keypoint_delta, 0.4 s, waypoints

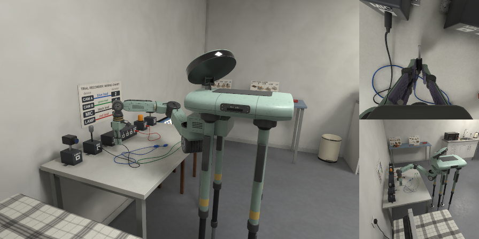R -392 526 1405, -1 100 0, 21 0 98, 13. Base. Camera 598, 0 25 97, 100 -2 0

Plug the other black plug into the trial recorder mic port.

R518512577499501509506501495 B500500500
